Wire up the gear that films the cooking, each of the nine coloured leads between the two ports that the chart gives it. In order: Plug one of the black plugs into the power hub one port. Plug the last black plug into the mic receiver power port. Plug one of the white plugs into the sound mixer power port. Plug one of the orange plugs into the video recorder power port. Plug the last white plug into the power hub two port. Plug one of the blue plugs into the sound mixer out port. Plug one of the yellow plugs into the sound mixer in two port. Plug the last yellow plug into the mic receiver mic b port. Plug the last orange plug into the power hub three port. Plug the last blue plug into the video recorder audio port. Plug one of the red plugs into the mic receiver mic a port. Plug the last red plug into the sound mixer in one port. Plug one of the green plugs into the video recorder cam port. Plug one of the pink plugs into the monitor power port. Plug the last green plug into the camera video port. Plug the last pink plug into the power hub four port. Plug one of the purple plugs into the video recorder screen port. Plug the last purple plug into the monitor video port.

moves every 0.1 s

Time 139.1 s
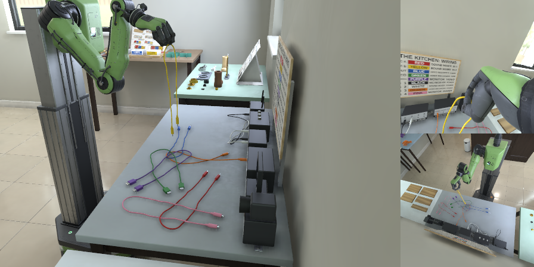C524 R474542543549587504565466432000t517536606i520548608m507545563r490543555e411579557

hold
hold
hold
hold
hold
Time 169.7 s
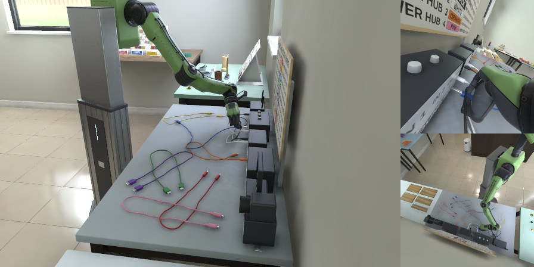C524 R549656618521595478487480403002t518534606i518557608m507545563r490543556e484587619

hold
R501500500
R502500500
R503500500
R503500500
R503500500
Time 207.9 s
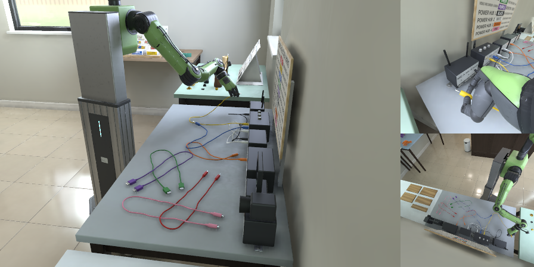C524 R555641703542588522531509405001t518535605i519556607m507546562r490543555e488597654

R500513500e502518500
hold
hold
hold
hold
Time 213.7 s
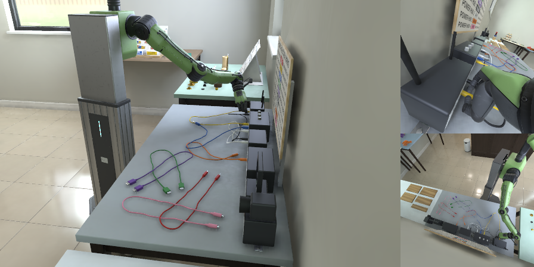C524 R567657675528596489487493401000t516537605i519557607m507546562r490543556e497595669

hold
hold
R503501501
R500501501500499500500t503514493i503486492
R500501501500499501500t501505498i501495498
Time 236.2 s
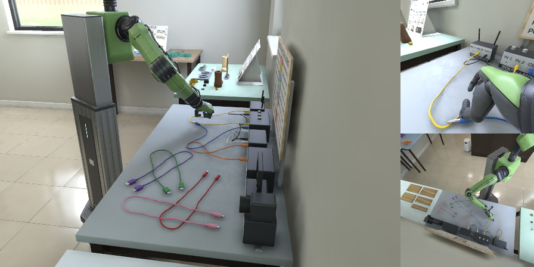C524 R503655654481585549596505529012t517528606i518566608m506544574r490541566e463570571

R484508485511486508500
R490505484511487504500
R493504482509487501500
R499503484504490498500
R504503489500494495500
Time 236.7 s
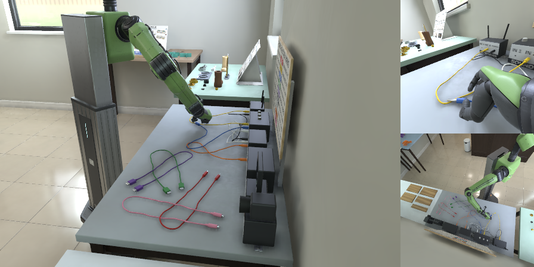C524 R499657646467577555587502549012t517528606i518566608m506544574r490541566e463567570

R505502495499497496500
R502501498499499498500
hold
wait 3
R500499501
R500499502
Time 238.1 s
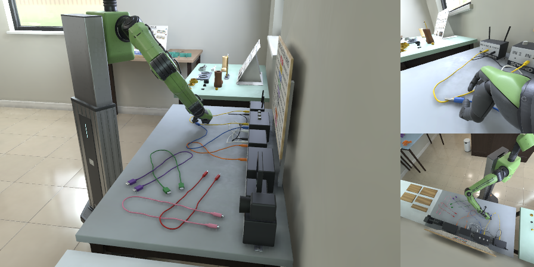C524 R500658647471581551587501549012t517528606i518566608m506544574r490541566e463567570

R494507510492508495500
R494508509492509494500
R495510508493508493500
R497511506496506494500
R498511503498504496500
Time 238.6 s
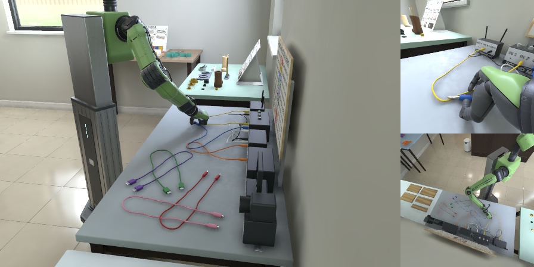C524 R498663651486589544593497536012t517528606i518566608m506544574r490541566e452577570

R499508501
R500505500500501499500
hold
R500501500
R500501500t500504500i500496500
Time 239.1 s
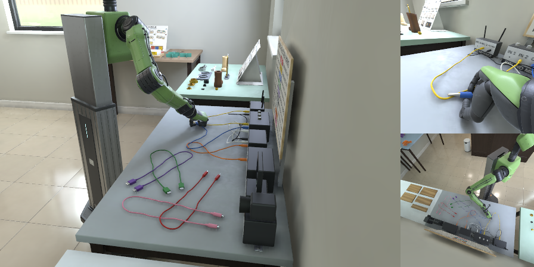C524 R498665651489589544594495534012t518528606i518566607m506544574r490541566e448581571

hold
Ri500495500
Rt500503500i501495500
hold
Ri500501500
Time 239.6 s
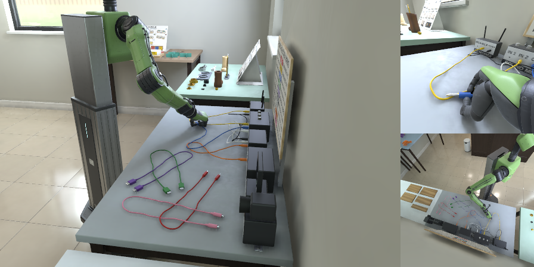C524 R498665651489589544594494534005t518533606i518562608m506544574r490541566e448581571

Rt500502500i500501500
hold
Rt500503501
hold
Rt500498500
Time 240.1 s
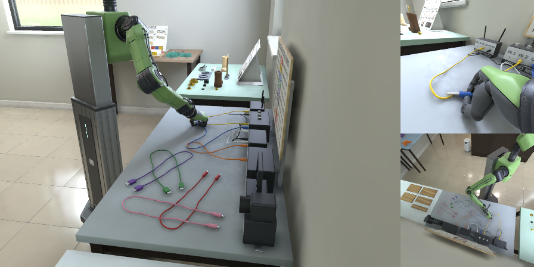C524 R498665651489589544594494534003t518536606i518563607m506544574r490541566e448582571

Rt500505496i501493497m500499499r500500499
Rt501512492i502486493m500500497r500500497
R499500500t502518490i503482490
Rt501513493i502487494m500500497r500500497
Rt500509496i501492497m500500497r500500497
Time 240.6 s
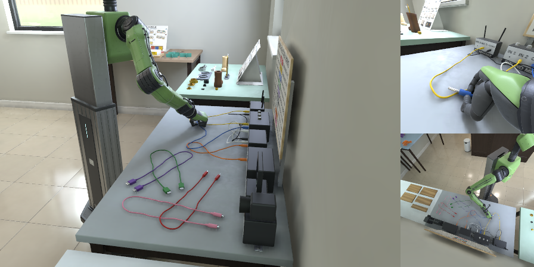C524 R498665651489589544594495534000t519537605i518560606m506544571r490541563e448581571

Rt500506497i501493498m500500497
Rt500507496i501493497m500500497r500500497
Rm500500497
Ri501492496m500500497r500501497
R500495500500497500500
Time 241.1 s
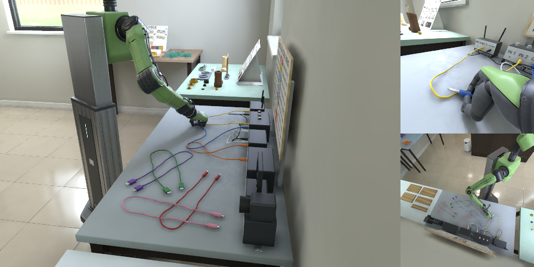C524 R498665651489589544594495534000t518537605i518560607m507544566r490541558e448581571

R501489500499495501500m500500497r500501498
R501483500497493502500
R499481500495492503500m500501498r500501499
R492486500494496505500
R485492499493503505500
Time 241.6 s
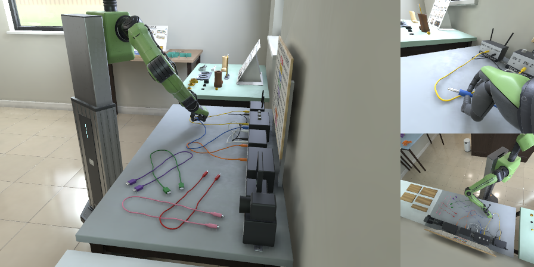C524 R496658650481591537590501544001t518537606i518560607m507545563r490543556e461568569

R486492499489508502500
R494487500486510497500t501510495i502490496
R503479503486511493500t501512494i502489495
R511473505487512491500t501514492i503487493
R524469509492513489500t501516490i503486491
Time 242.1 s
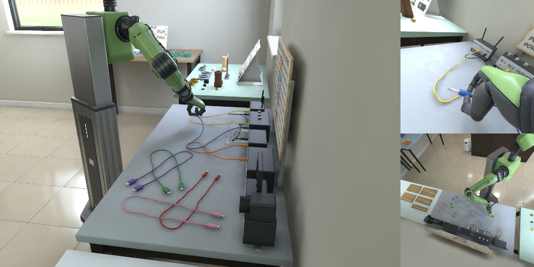C524 R495650651492598520597503526000t519537606i519560607m507545563r490543556e464567570

R537470512499515489500t501517489i502484490
R543481515506519491500t502518488i500483489
R544493516512523494500t502518488
R540501517513528497500
R539502518511531500500
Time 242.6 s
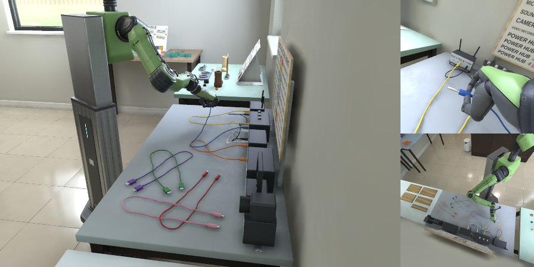C524 R516642657513595528599490488000t518537606i519560607m507545563r490543556e459585578

R537502519508532504500
R536502518506530506500
R531502515504527508500
R526501512503523508500
R520500508502517507500
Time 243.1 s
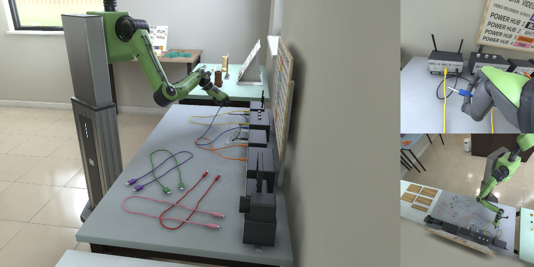C524 R533643666517594530581504441000t518537606i519560607m507545563r490543556e461608607

R514500505501512505500t502517490i502484490
R507500502t502515492i502485492r500501499
Rt502510495i501490495m500501499
R500499499t501508496i501492496
hold
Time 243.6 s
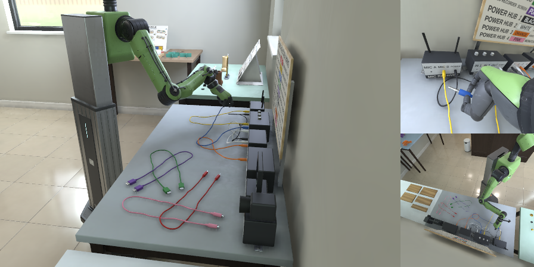C524 R537644668516594529574508433001t519537606i518560607m507546562r490544555e464609614

hold
hold
B499500499
B493500490
B482500473
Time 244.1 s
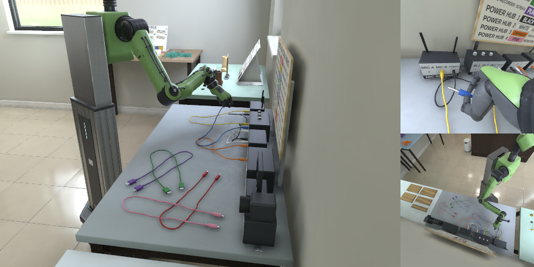C524 R536644664516594528573508432001t519537606i518560607m507546562r490544555e463609612

R499499498500501500500 B470501454
R497498496 B461502440
B456503433
R498499499 B455503432
B458502438
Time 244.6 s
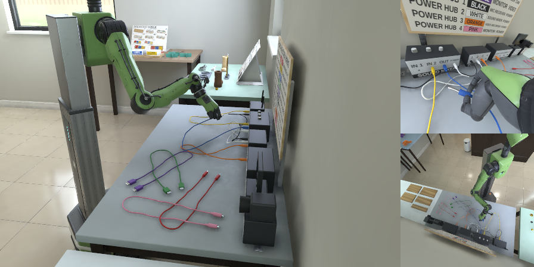C524 R517643616523594524555508417001t519537606i518560607m507546562r490544555e437609584

B465502449
B474501462
R502501502500500500500 B487500480
B499500491
R503501503 B510500486
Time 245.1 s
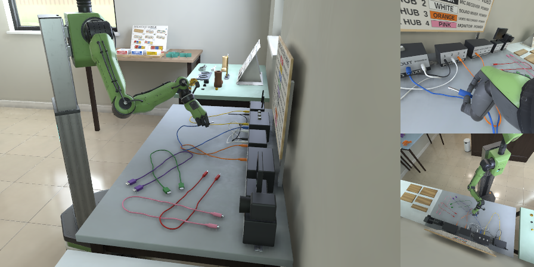C524 R506643597525594522547508412001t519537606i518560607m507546562r490544555e419609571

R503501501 B519500472
B528499457
B535498444
R500501499 B541498434
B545497429
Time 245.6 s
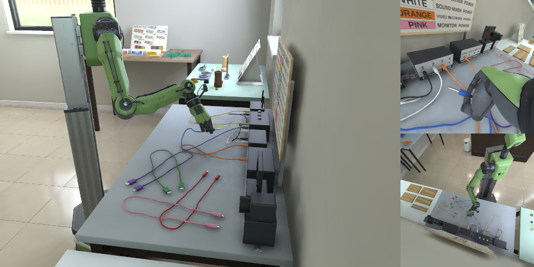C524 R512643577529594517530508405001t519537606i518560607m507546562r490544555e421609567

B548497424
B549497422
B549497424
B547497425
B543497432
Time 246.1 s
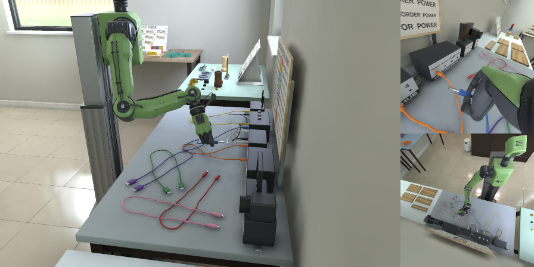C524 R513644545532594508502508400001t519537606i518560607m507546562r490544555e423609560

B537498441
R499499500 B530498453
B523499465
B514499480
R500499501
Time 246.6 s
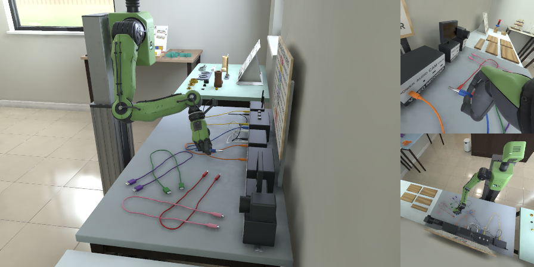C524 R510644529533594504489508401001t519537606i518560607m507546562r490544555e423609556

hold
R499498501
hold
hold
hold
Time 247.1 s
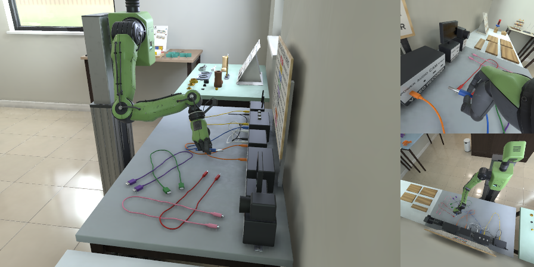C524 R510643530533594504489508401001t519537606i518560607m507546562r490544555e423609556

hold
hold
R505503499501501499500 B500500500
R511507497502502499500
R518513496504503499500
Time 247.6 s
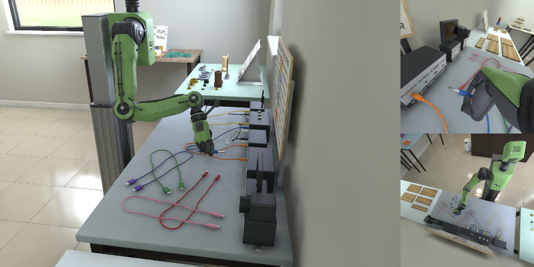C524 R513645529534594506488510401001t519537606i518560607m507546562r490544555e425610557

R522517495505504498500
R524518494505504498500
R522518495504503498500t500510495i502490495m500499501
R518515496503501498500t501512493i503488493
R512512498502500498500t501514492i503486492
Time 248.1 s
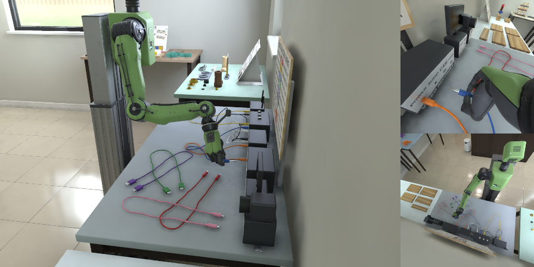C524 R524654527537592511483519403000t519537606i520560608m507545563r490544555e437611561

R506506499t501516490i502485490
Rt501512493i500488493
R500499500t501508496i500492496m500500499
hold
hold
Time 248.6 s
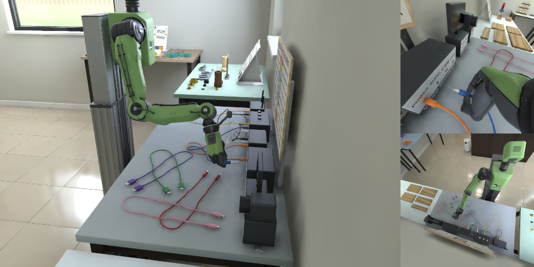C524 R525655526538592512484519403000t519537606i519560607m507545562r490544555e438611562

Rt500508496
hold
R500500499
hold
hold
hold
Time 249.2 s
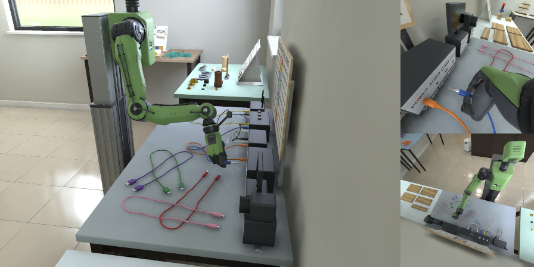C524 R525655526538592512484519403000t519537606i519560608m507545562r490544555e438611562

R505501499501501500500
R510502498
R514502498502500500500
R514502497
R512501497501500500500
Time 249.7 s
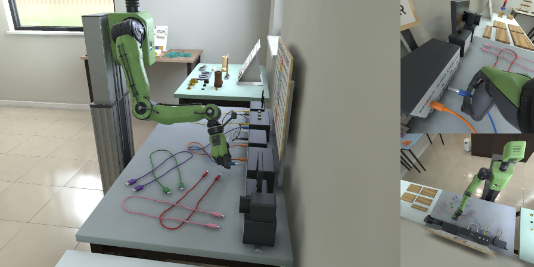C524 R530656525538591514483521404000t519537606i519560608m507545562r490544555e444610563

R508500498
hold
hold
hold
R501500500
R503500500500500499500
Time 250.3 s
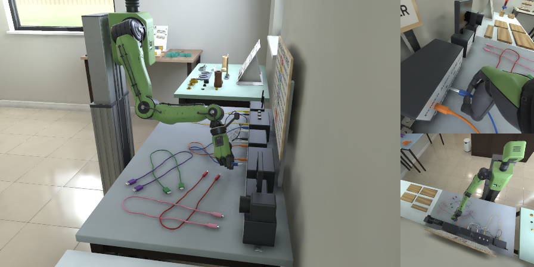C524 R532656525538591514483522404000t519537606i519560608m507545562r490544555e446609563

R504499500
R504499500
R504499500
R504500500
R504500500500500500500
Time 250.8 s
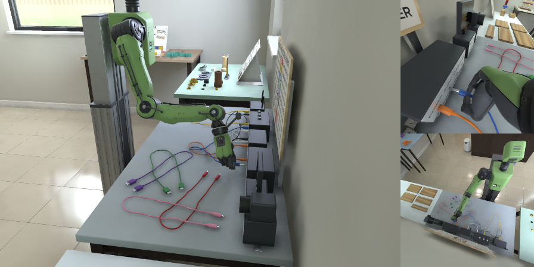C524 R534656524539591515483523404000t519537606i519560608m507545562r490544555e448609563

R503499500t501510494i502490494m500500501
Rt501512493i502488493
Rt501514492i502486492
Rt501516490i502484490
Rt502518489i503483489
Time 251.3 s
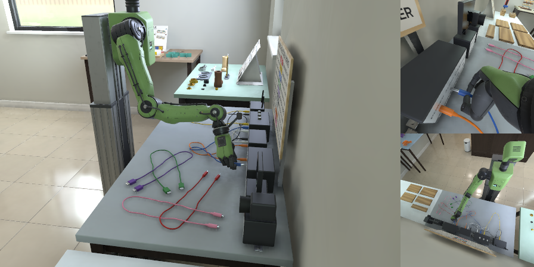C524 R535656524539591515483523404000t519537606i519560608m507545563r490544555e449608563

R501500501t502518488i503482488
R502500501500500500500
R504501500t501514491i503486491
R504500500501500500500t501510495i502490495m500501499
R504500500t500508496i501492496
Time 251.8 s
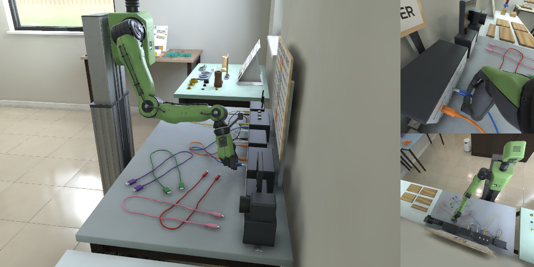C524 R536656524539591516483524404000t519537606i518560608m507545562r490544555e450608563

R505499499t501510495i502490495
R506499499t501512493i502488493
R507499499t502514492i503486492m500499501
R507499499501500500500t502516491i503485491
R506499500t502517489i504483489
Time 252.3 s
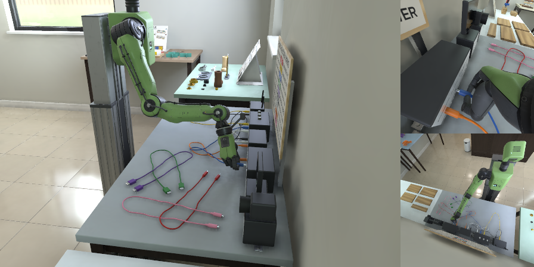C524 R538656524539591516483525405000t518537606i519560608m507545563r490544555e452607564

R506498500t503518488i504482488
Rt502518489
R505499500t503518489
hold
hold
R506498499
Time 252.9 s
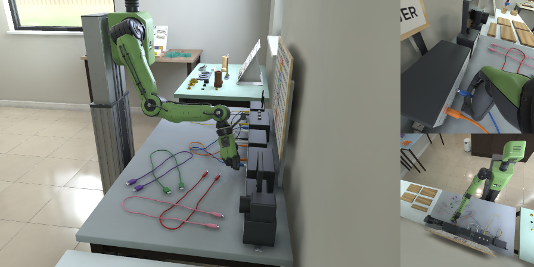C524 R538656524539591517483525405000t518537606i518560608m507545563r490544555e453607564

R508498499
R510497499501500500500
R510498499
R511498499
R510498499
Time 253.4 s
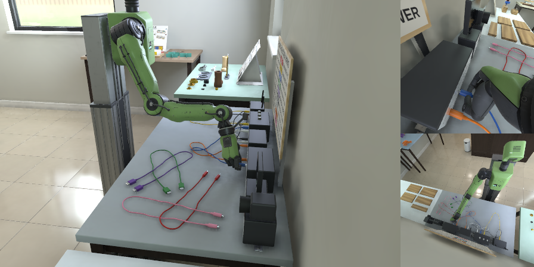C524 R540656524538591518482526405000t517538605i518560608m507545563r490544555e456606564

R509497499500499499500
R508497500
R507498500
hold
hold
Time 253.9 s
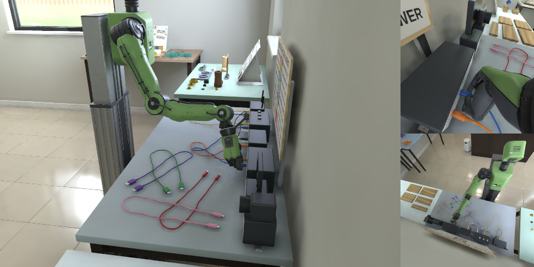C524 R542656523539590518483526405000t517538605i518560608m507545563r490544555e457605564

R503499500
R499499500499500500500t504513493i503486492
R499500499500501501500t501505498i501495498
R499498498t499499500i500501500
R496491496499502502500t499498500i499502500
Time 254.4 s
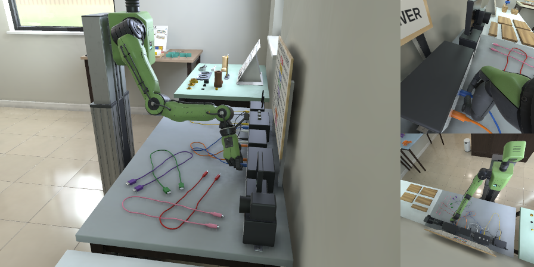C524 R541656523538591518482526405001t517537606i518561608m507545563r490544555e457605564

R491484492498501503500t500497500i500503500
R484479479496502504500t500496500i500504500
R480478467494502505500t500495500m500499504r500498504
R480482459493503506500t500496500m500499506r500499505
R483488459494502505500t501497501m500500507r500499506
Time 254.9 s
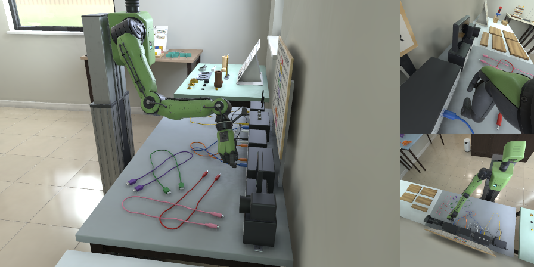C524 R533647510532594509477517404008t517531606i518565608m507544566r490542558e454602556

R487492466495502503500m500500506r500499506
R490495476496501502500t501498500m500500505
R494497487t500499500m500499504r500498504
hold
hold
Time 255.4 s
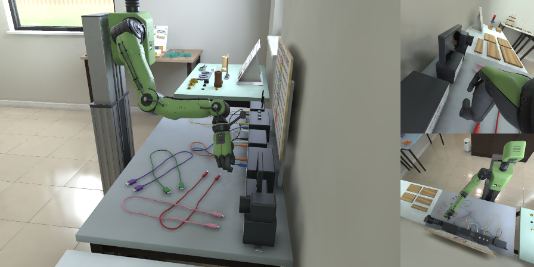C524 R529644499529596503475511404010t517529606i518565608m507543574r490540566e453599552

hold
hold
hold
R499499500
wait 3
B502500496
B507500483
